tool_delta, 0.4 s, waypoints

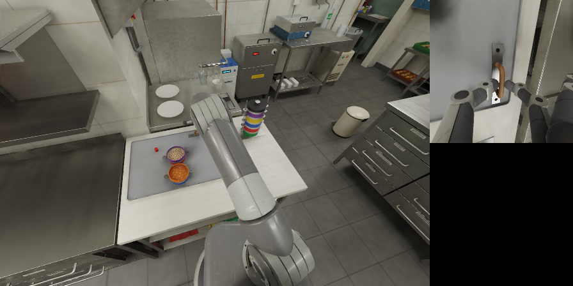R -100 782 768, -9 94 32, -25 -34 91, 11, tips 0 -17 176, 30 125 157, 0 17 178, -30 124 157. Base. Camera 1688, 0 77 64, 100 0 0

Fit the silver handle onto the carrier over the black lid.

R500499499500500500489t500522489i500495505m500468483r500495505 B500500500
